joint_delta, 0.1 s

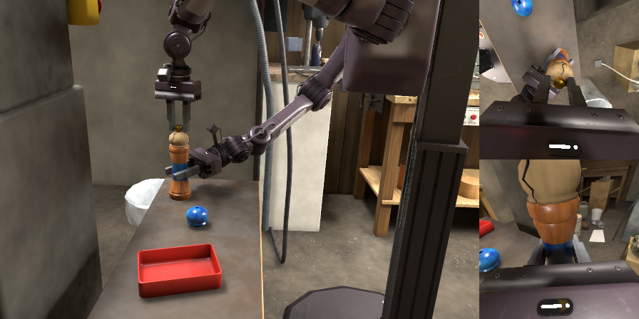R joints 32 12 -77 68 14 3 -141, 553 168 793, 62 76 -17, 77 -63 0, 40. L joints 113 24 -126 88 -64 22 59, 540 154 922, -1 0 -100, 100 -5 -1, 29. Torso joints 713. Base. Camera 101 1130 1195, 25 -91 -32, -96 -28 3

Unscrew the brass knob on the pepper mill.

R500500500501500500500490 L505502494507509499230500 B500500500
